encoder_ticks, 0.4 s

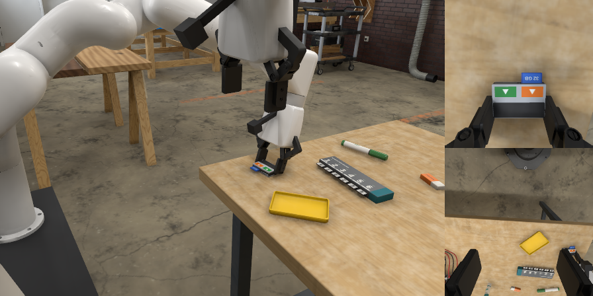R joints 43 -15 -5 110 -1 84 -142, 381 -89 300, 0 0 -100, 0 100 0, 89. L joints 14 51 1 64 5 82 -161, 641 152 25, -30 -3 -95, -9 100 0, 59. Camera 86 -466 435, 50 76 -42, 84 -54 1
2534,1882,1992,3303,2034,3007,433,89,2209,2623,2060,2773,2106,2984,211,59

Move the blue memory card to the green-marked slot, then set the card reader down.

2524,1922,1984,3266,2056,3027,473,49,2207,2614,2061,2774,2109,2994,218,49
